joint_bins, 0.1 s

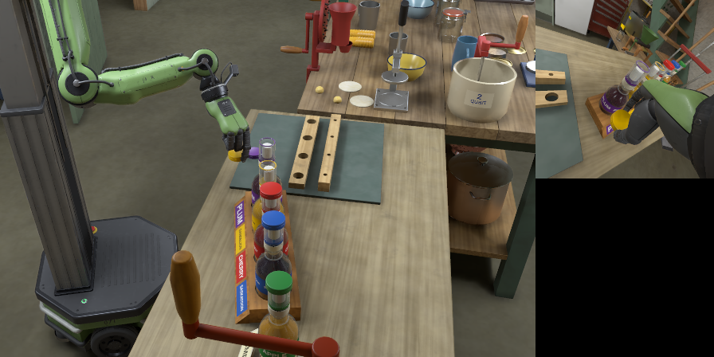R joints -1 35 102 -86 71, 437 -434 157, 1 0 -100, 42 -91 0, 25, tips 16 20 124, 15 75 126, 6 45 63, -10 42 57. Torso joints 869. Base. Camera 306 -1609 941, 14 79 -59, 98 -18 -1

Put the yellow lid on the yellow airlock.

133 130 126 116 135 25 128 128 128 128 128 128 128 128 128 128 128 128 128 128 128 128
